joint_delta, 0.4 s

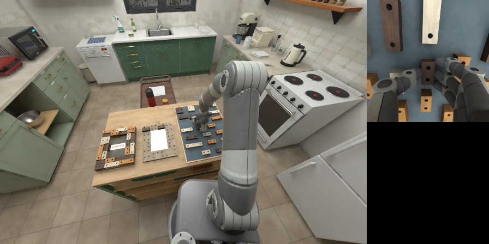R joints -1 38 5 107 -15 39 -15, 596 51 42, 3 1 -100, 97 25 3, 24, tips 0 -24 176, 30 23 178, 0 23 179, -30 23 178. Torso joints 831. Base. Camera 17 160 814, 63 3 -78, 4 -100 0

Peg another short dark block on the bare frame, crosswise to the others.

R492456536512470541425485t500509497i500495499m500494498r500496499 B500500500
